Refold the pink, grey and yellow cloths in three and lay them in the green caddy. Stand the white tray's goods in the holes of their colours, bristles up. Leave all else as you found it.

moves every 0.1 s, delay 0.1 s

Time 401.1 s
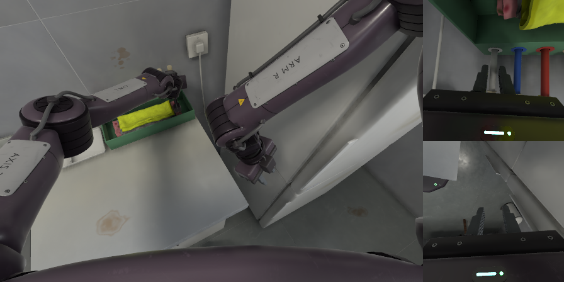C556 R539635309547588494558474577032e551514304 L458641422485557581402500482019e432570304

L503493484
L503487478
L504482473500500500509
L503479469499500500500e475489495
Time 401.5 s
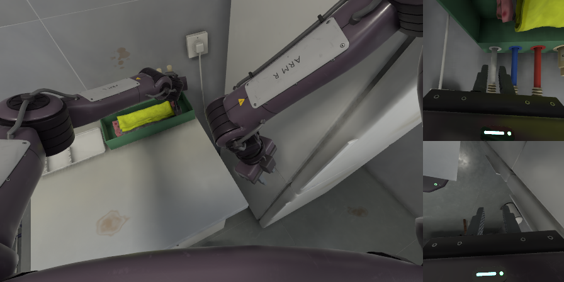C556 R539635309547588494558474577032e552514304 L460635411485557581402500482019e421566303

L502478467498500499522e475487494
L498479465497500499500
L495480463497500500524
L493481462497500500500
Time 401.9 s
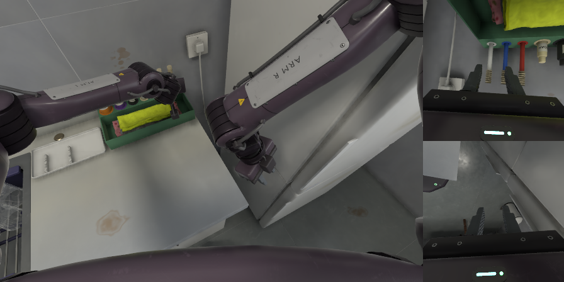C556 R539635309547588494558475577032e551514304 L459627398486560579402500482054e407562298

L492482462497499500516e478497488
L492484463497499499500e481497488
L492484463496499499515e484497489
L492486465496499500500e487497491
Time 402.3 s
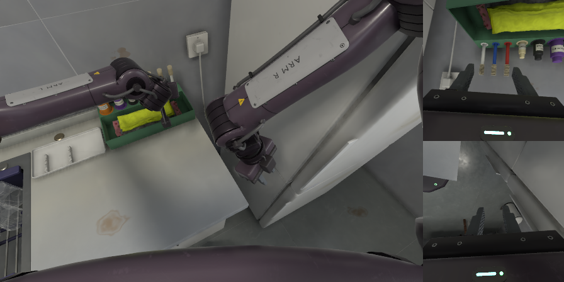C556 R540635310547588494558474577032e552514304 L455618380486564575402501481083e397560292

L493488469497499500507
L494491475497499500500
L496494481
L498497489499499500500
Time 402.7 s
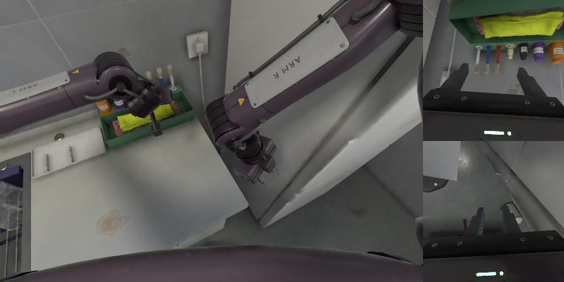C556 R540635310547588494558474577032e552514304 L453615371486566573402500481090e393559289

L500499496499499500500
hold
L501499499
hold
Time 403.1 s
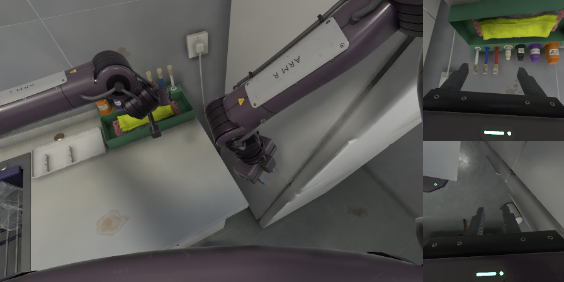C556 R539635310547588494558474578032e552514304 L452615370485567573402500480090e393559289

hold
L501499499
L502499499
hold
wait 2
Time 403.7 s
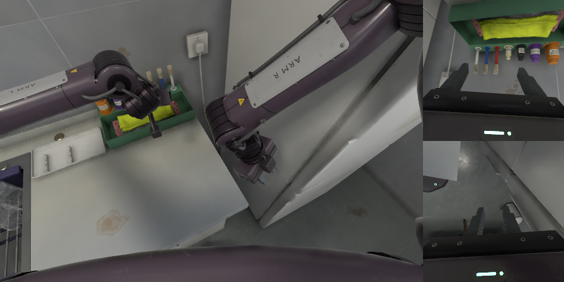C556 R539635310547588494558474578032e552514304 L452615370485567573402500480090e393559289

hold
hold
hold
hold
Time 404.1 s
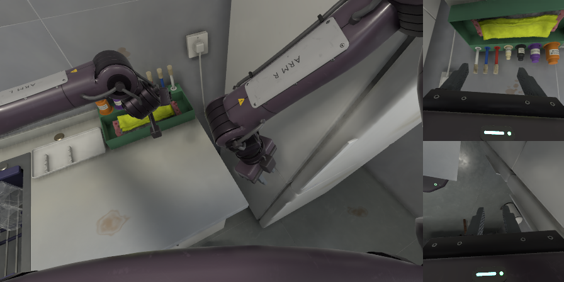C556 R539635310547588494558474577032e552514304 L453615370485567573402500480090e393559289

hold
hold
hold
hold
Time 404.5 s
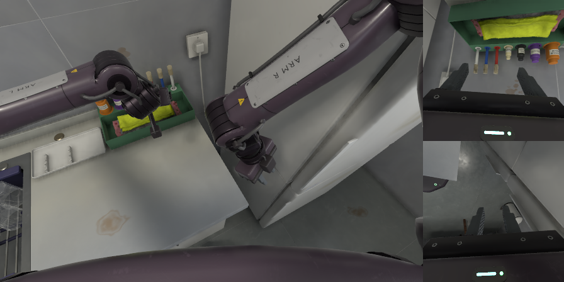C556 R539635310547588494558474577032e552514304 L453615370485567573402500480090e393559289

done
